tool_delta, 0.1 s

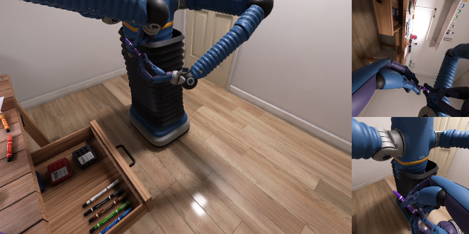R -183 268 744, -65 74 18, 30 4 95, 0, tips 16 36 144, 15 55 142, 6 37 67, -9 36 57. L -145 318 730, -65 -68 33, 74 -47 47, 7, tips 14 -28 144, 24 -50 142, 6 -50 143, -10 -45 138. Camera 583, 0 68 73, 100 0 0

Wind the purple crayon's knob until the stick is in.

R500500500t500513499i502487495m500500499r500499500 L500501500500500506502t500501500i500499500m500499500r500499500
